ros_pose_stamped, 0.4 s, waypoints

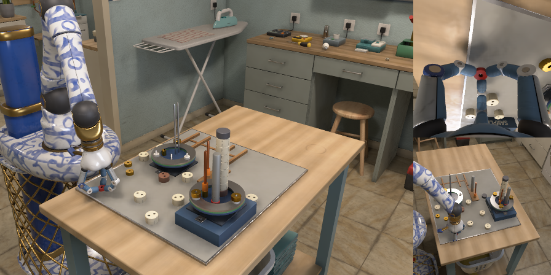R 382 -100 860, 3 8 -100, 31 95 8, 18, tips 0 -20 131, 14 8 131, -14 7 132. Base. Camera 1228 -717 1538, -53 72 -45, 80 60 1
pose: {position: {x: 0.3824, y: -0.0997, z: 0.8600}, orientation: {x: 0.160, y: 0.986, z: 0.040, w: 0.011}}
gripper: {position: 0.0184}
thumb: {thumb_x: 0.0000, thumb_y: -0.0198, thumb_z: 0.1311}
index: {index_x: 0.0140, index_y: 0.0077, index_z: 0.1314}
middle: {middle_x: -0.0140, middle_y: 0.0072, middle_z: 0.1319}
base: {forward: 0.0000, left: 0.0000, turn_left: 0.000}

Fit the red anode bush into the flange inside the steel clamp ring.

pose: {position: {x: 0.4156, y: 0.0339, z: 0.8974}, orientation: {x: 0.145, y: 0.988, z: 0.061, w: 0.013}}
gripper: {position: 0.0036}
thumb: {thumb_x: 0.0000, thumb_y: -0.0166, thumb_z: 0.1296}
index: {index_x: 0.0091, index_y: 0.0048, index_z: 0.1285}
middle: {middle_x: -0.0086, middle_y: 0.0041, middle_z: 0.1287}
base: {forward: 0.0000, left: -0.0001, turn_left: 0.000}
